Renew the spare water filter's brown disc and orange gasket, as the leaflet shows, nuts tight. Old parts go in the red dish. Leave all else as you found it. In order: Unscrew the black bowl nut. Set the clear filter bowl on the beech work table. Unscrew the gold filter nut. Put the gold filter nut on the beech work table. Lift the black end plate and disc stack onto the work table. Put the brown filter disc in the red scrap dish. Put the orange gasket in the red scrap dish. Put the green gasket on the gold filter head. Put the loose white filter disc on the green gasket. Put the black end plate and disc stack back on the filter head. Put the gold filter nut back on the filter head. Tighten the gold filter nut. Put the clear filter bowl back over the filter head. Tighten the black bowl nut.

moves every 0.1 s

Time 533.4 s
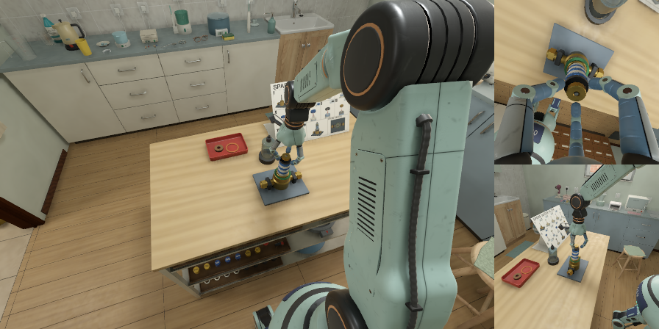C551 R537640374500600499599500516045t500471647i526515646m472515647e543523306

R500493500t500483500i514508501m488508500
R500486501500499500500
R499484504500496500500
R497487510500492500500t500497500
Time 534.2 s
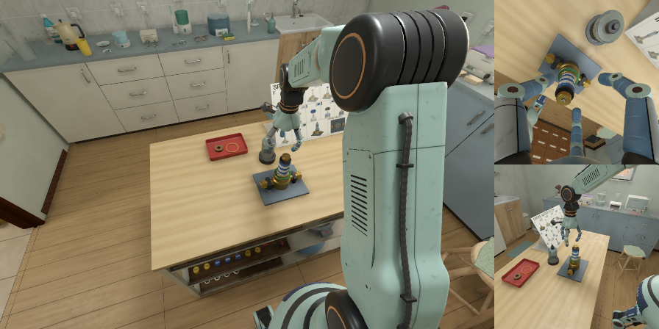C551 R533634387500600499590501544076t500454647i540523647m460523647e541528312

R486509545501473500500
R486511544501473500500
R488513539501476499500
R490515532501479500500
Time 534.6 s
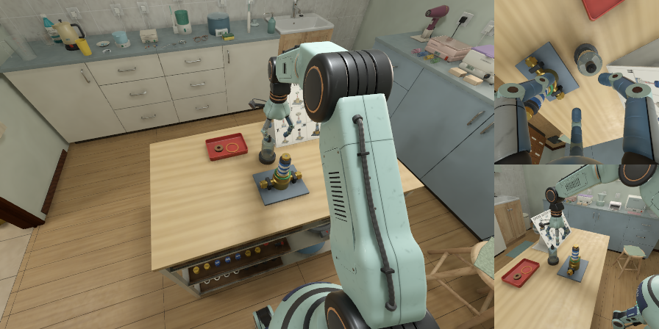C551 R527638406500600499566500575076t500454647i540523647m460523647e538544326

R493514521501485500500
R497512513501490500500
R499506505501495500500
hold
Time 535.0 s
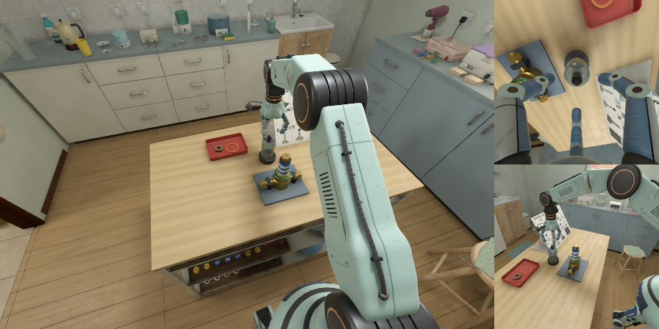C551 R525643412500600500552500585076t500454647i540523647m460523647e537552331

R500500500
hold
hold
hold
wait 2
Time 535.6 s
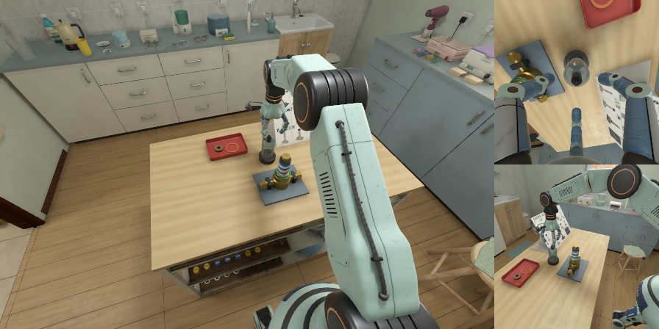C551 R525643413500600500552500585076t500454647i540523647m460523647e537552331

R499507500
R497515499
R498524499
R499528500
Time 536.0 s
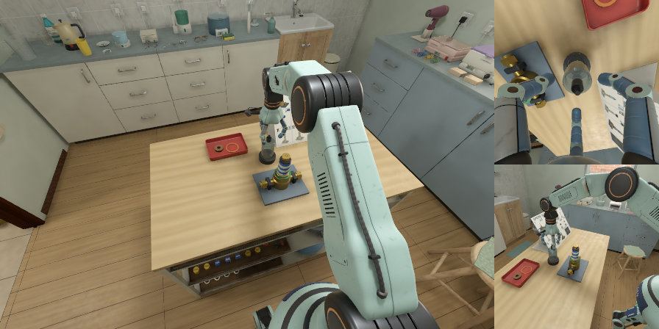C551 R525651412500600500552500585076t500454647i540523647m460523647e536555332

R500529500
R500526500500499501500
R500518500
R500512500500500500500
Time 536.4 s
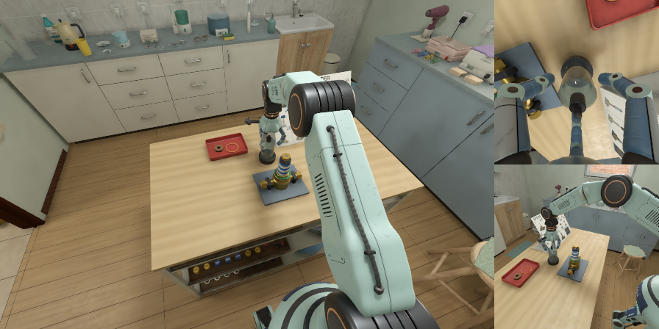C551 R525661412500600500552501586076t500454647i540523647m460523647e536560335

R500506500
hold
hold
Rt500506500i495497500m505497500
Rt500512500i489494500m510494500
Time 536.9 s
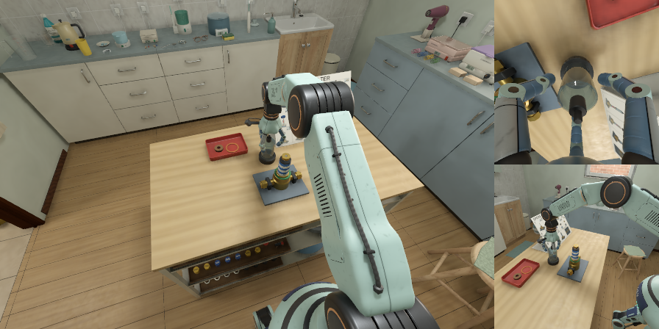C551 R525662412500600500552500586071t500457647i538522647m462522647e536561335

Rt500512500m510494500
Rt500508500m507496500
Rt500502499i496498499m504498499
Rt500505498i491495497m509495497
Rt500509497i486492495m514492495
Ri487493495
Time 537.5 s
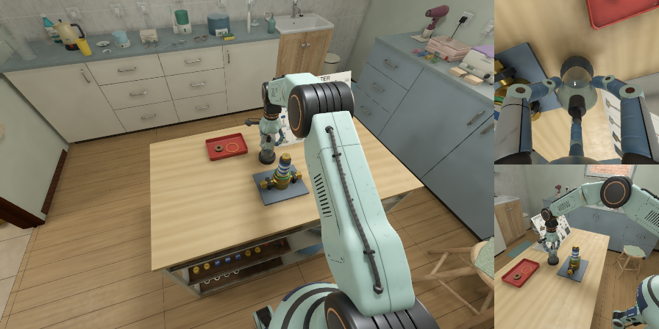C551 R525662412500600500552500586054t500466646i530517646m469517646e536561335

R500500500
Ri488494496m513494496
hold
hold
R500491500
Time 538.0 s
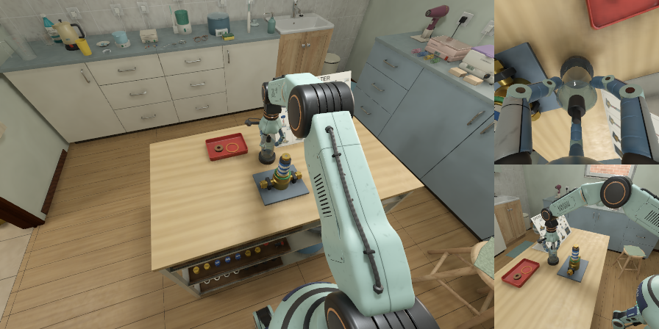C551 R525662412500600500552500586053t500466646i530517646m469517646e536561335

R500481500500499500500
R501468499500495500500
R501458497500491500500
R502451493500489500500
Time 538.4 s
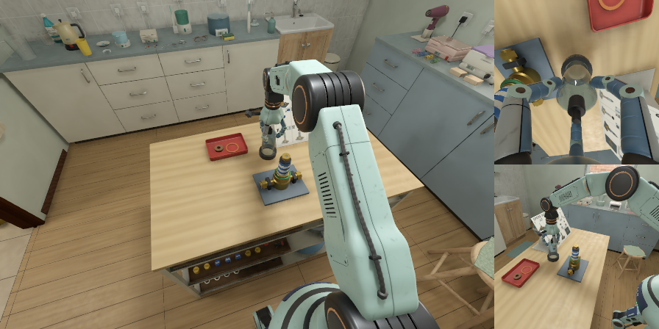C551 R525647411500600500544500590053t500466646i530517646m469517646e536554332

R504449489500487500500
R505450485500487500500
R506452481499487500500
R508452476499487500500
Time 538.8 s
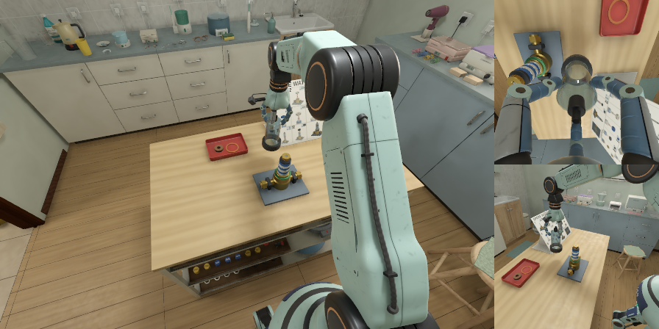C551 R527625404499600500525500597053t500466646i530517646m469517646e538540323

R509455472499487499500
R510460468499487499500
R511463464499487500500
R512469461499488500500
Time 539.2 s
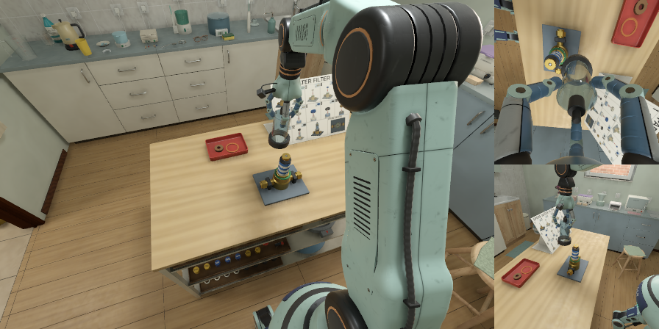C551 R532608390500600500506500600053t500466646i530517646m469517646e541525308

R513477460499489500500
R511489464499491500500
R509500471499493500500
R505509483499494499500
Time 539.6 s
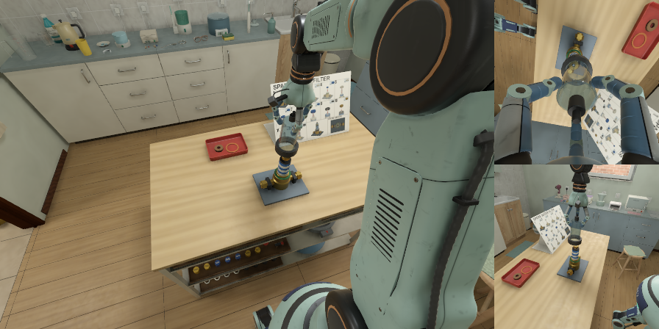C551 R536605376500600500493500600053t500466646i530517646m469517646e544515294

R503512492499496499500
R501508497500498500500
R500502499
R500500500
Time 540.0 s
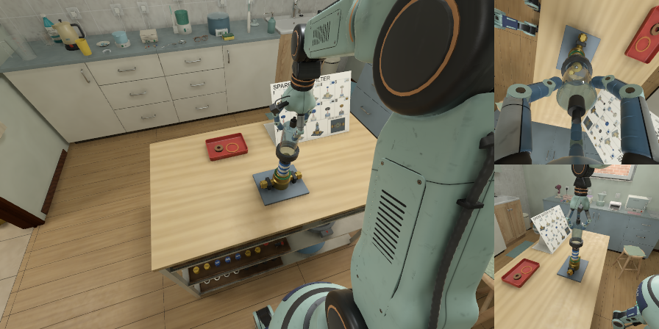C551 R536608374500600500490500599053t500466646i530517646m469517646e544515293

hold
hold
hold
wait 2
R500508500
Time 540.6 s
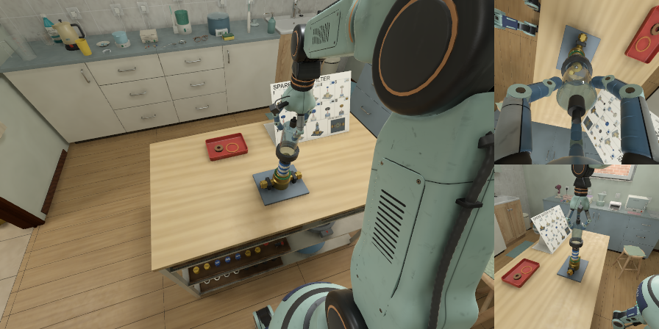C551 R537608374500600500490500599053t500466646i530517646m469517646e544515293

R500518499
R500528499t500509497i488495496m512493496
R500534500
R500536500
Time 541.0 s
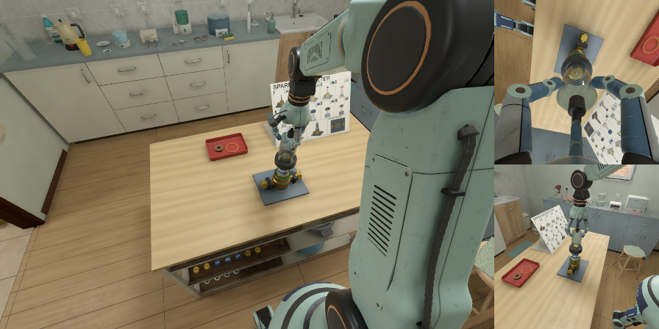C551 R537621374500600500490500600053t500466646i530517646m469517646e543517297

R500535500
R500529500
R500523500
R500518499
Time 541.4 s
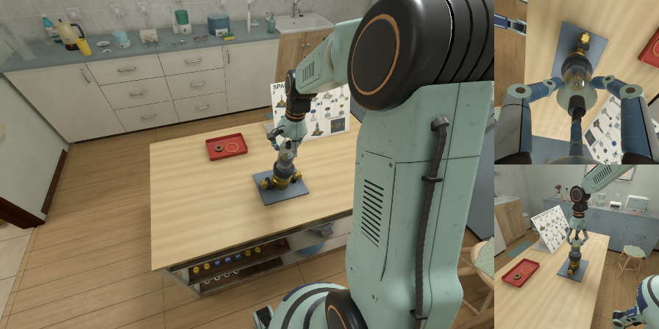C551 R537633374500600500490500600053t500466646i530517646m469517646e543521302

R500515499
R500514500
R500512500
R500507500
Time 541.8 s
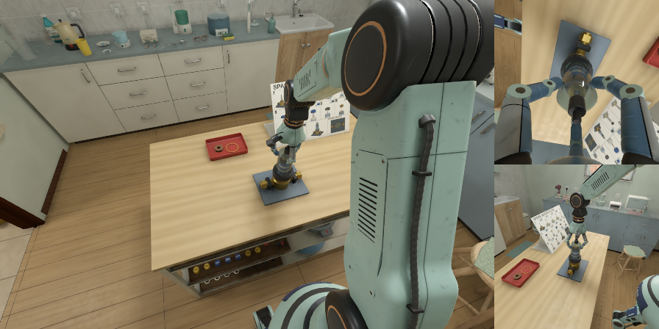C551 R537639374500600500490500600053t500466646i530517646m469517646e543523305

hold
hold
hold
Rt500490501i507504501m493504501
hold
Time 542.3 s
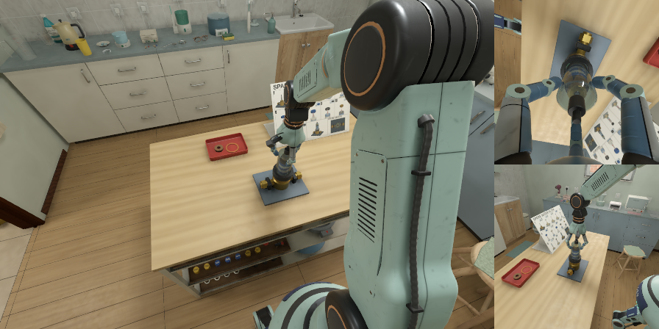C551 R537639374500600500490500600058t500463646i532518646m467518646e543523306

Rt500490501i507504501m493504501
R500501500t500490501i507504501m493505501
R500501500t500490500i507504500m493505500
Rt500490500i507504500m493505500
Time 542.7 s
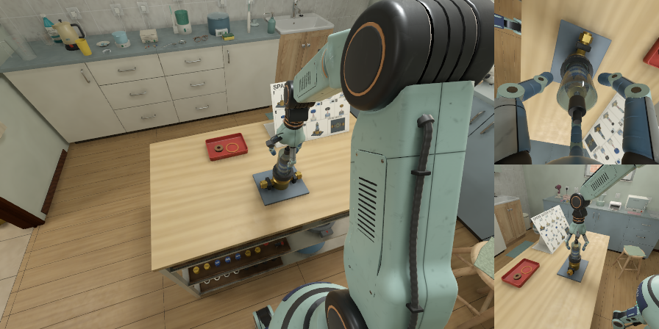C551 R537639374500600500490500600081t500450647i540523647m458524647e543523306

Rt500490499i507504500m493505500
Rt500491500i507504500m493505500
Rt500493500i507504500m493504500
Rt500495500i507504499m494504499
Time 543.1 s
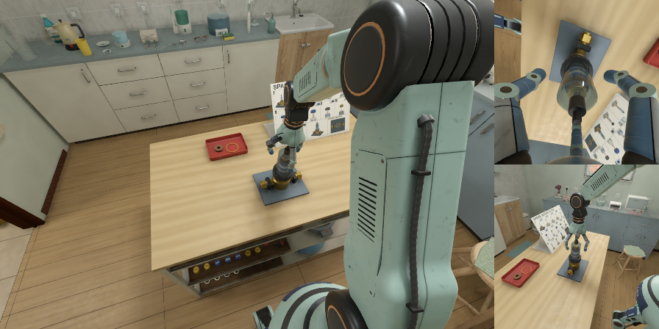C551 R537639374500600500490500600100t500439647i548528647m450529647e543523306

Ri506504499m495503499
Rt500499500
R500501500501499500500t500503500i500500499m501499500
R500507498505499500500i499499500
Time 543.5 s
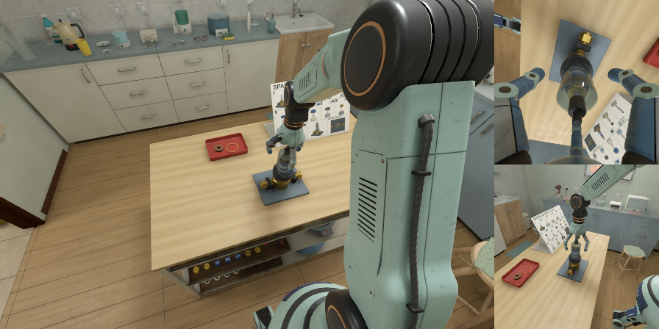C551 R537640374500600502489498599105t500439647i552530646m447530647e543523306

R501514495511500500500
R502520490520500501500
R502524486527500503500
R503525486529500503500
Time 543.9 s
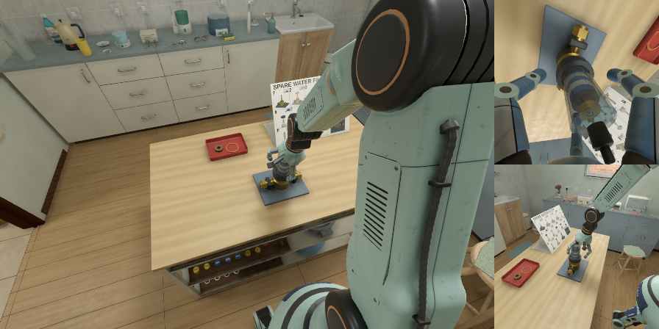C551 R537649371498595532490468594102t500441647i551529646m449529647e543519300

R503525490528500503500
R502528495522499503500
R502529500514499503500
R502526502508500502500
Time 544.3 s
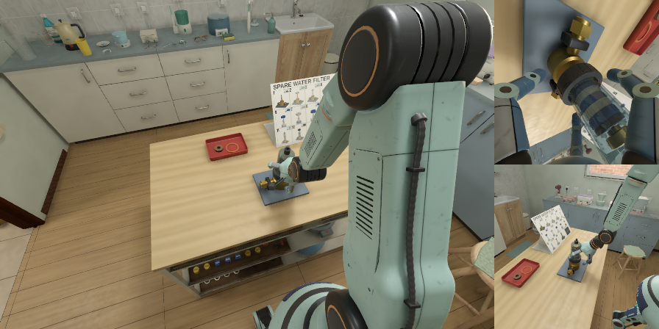C551 R539661370494582557491443581102t500441647i551529646m449529647e543524308

R502521501503500501500
R501511500
R500504500
hold
hold
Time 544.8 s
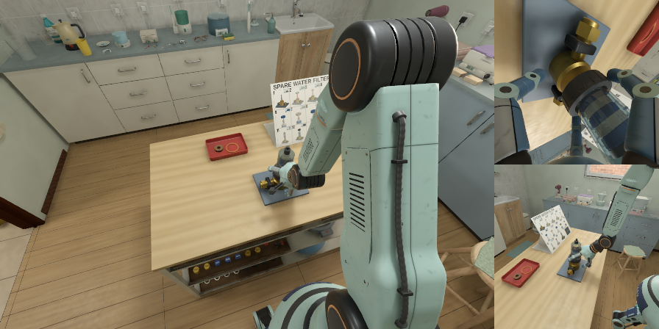C551 R539665370494581558491441581102t500441647i551530646m449529647e543529313

hold
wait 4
R492502500502500500500
R485503497503500501500
R489502487499500500500
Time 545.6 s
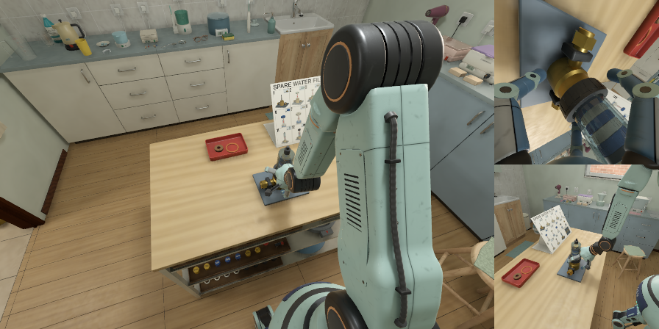C551 R535666369494580560492440579105t500441647i551530646m445531647e540530314

R496499476495499499500
R493498472494499499500m506498500
R485498474495500500500m508498500
R477499481496500500500m510498500
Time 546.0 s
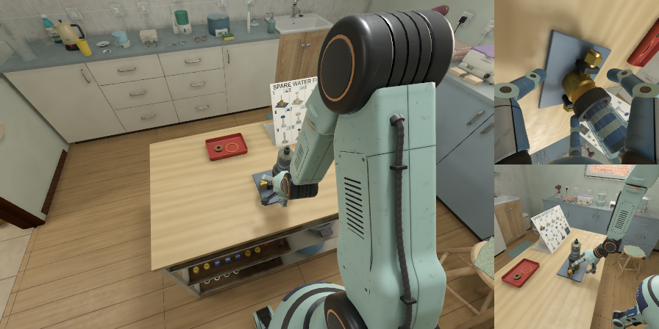C551 R531665358494584554492446584106t500441647i551529646m442529646e537527310

R476500487497499499500m511499501
R493500489497499499500m512499501
R518499491497499500500m511501501
R548500497m505503500
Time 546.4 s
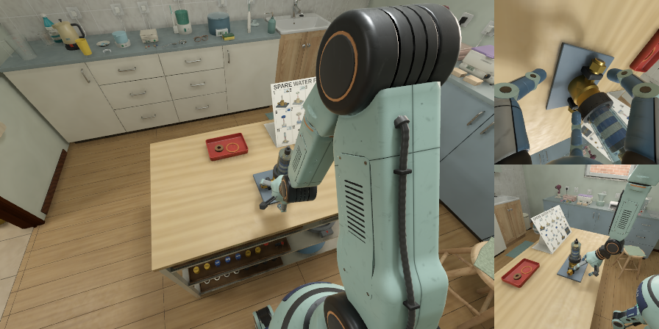C551 R533665353495586550491449586099t500441647i551529646m453527647e537525307

R564500505m498502500
R554501512501500500500m496502500
R531501515502500500500
R501501512502500499500m497501500
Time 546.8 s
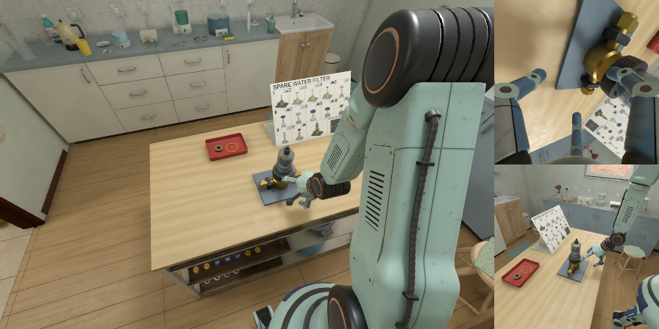C551 R552665358494586551491448585101t500441647i553525646m450529647e551526310

R481500510503500499500
R473501515504501500500
R476501521505501501500i502507501
R484502527506501501500
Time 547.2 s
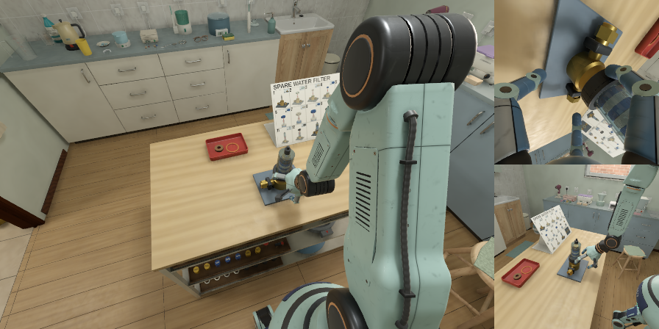C551 R543666364493582556490443582104t500441647i556524646m449530647e546528312

R490502528507501501500i498508501
R484501516505501501500i494506500
R477500502i492505500
R483499486498500500500i495502500
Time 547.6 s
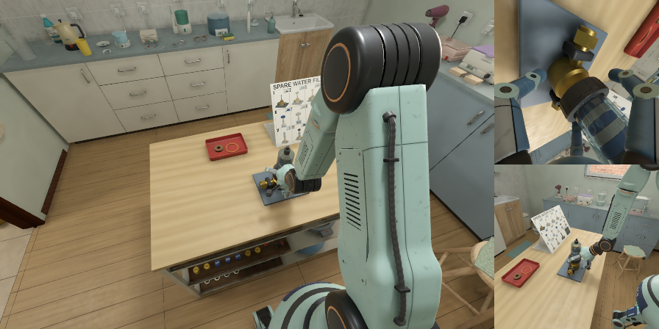C551 R535666369493579560491439579105t500441647i552532647m446531646e541531315

R494498476494500499500i498499500
R493498472493500499500i500497500m505498500
R485498474494500499500m508498501
R477499481m509497501
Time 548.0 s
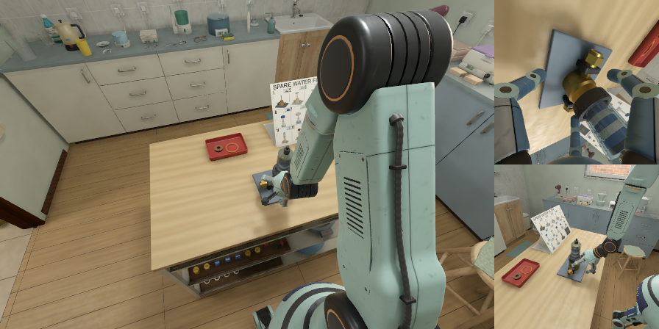C551 R531666358495584553491447584106t500441647i551530647m442529646e537527310

R476500486498500500500m511499501
R493499489497499500500m512499501
R517499491496498500500m511500501
R547500497m504502500
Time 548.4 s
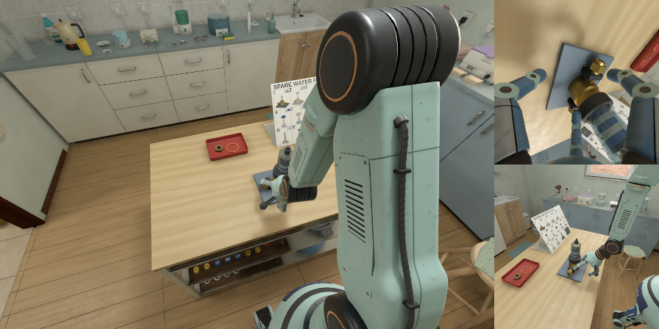C551 R533665353494587550491450586099t500441647i551530647m453527647e537525308

R564501505m498502500
R553501512501500500500m496502500
R530501515503500499500m496501500
R502501512503500499500
